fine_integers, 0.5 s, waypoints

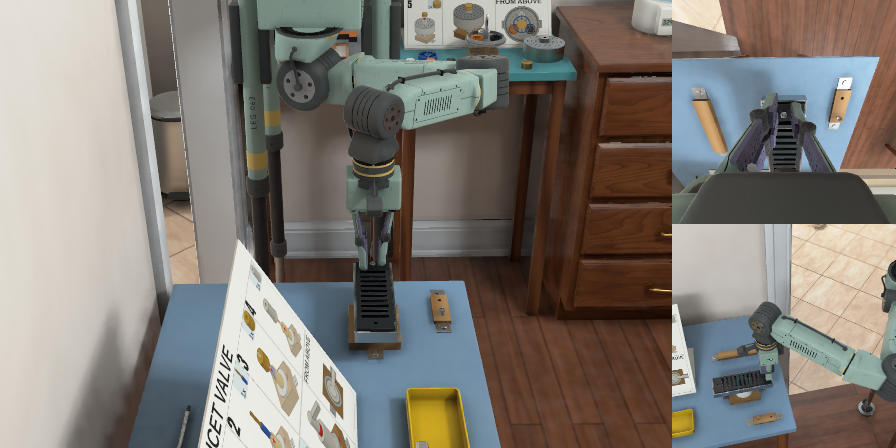R 683 134 911, 0 0 -100, -4 100 0, 16. Base. Camera 1890 156 1674, -86 -6 -51, -6 100 -1
68318,13382,91125,-605,31370,-29,1589,0,0,0

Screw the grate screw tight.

68752,12807,91125,-17177,26261,28,1590,-12,-9,-2
